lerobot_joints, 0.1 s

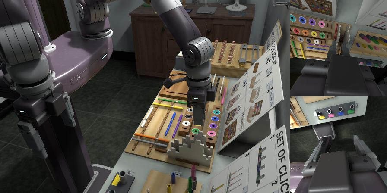R joints 39 0 19 133 0 29 -39, 251 -343 1094, 0 0 -100, 0 -100 0, 94. L joints -27 57 9 68 -3 42 29, 533 -48 972, 7 0 -100, -1 -100 0, 20. Torso joints 816. Base. Camera 612 -634 1459, -33 76 -56, 93 35 -8
{"right_j1.pos": 38.8, "right_j2.pos": -0.5, "right_j3.pos": 18.7, "right_j4.pos": 132.7, "right_j5.pos": 0.0, "right_j6.pos": 29.0, "right_j7.pos": -38.8, "right_grip.pos": 100, "left_j1.pos": -27.3, "left_j2.pos": 57.1, "left_j3.pos": 9.0, "left_j4.pos": 67.8, "left_j5.pos": -2.7, "left_j6.pos": 42.2, "left_j7.pos": 28.6, "left_grip.pos": 21, "t1.pos": 816.3, "forward.pos": 0.0, "left.pos": 0.0, "turn_left.pos": 0.0}

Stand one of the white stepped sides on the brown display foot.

{"right_j1.pos": 38.9, "right_j2.pos": -0.5, "right_j3.pos": 18.7, "right_j4.pos": 132.7, "right_j5.pos": 0.0, "right_j6.pos": 29.0, "right_j7.pos": -38.9, "right_grip.pos": 100, "left_j1.pos": -27.0, "left_j2.pos": 61.7, "left_j3.pos": 9.2, "left_j4.pos": 64.6, "left_j5.pos": -2.7, "left_j6.pos": 40.0, "left_j7.pos": 28.2, "left_grip.pos": 21, "t1.pos": 816.3, "forward.pos": -0.1, "left.pos": 0.3, "turn_left.pos": 0.0}
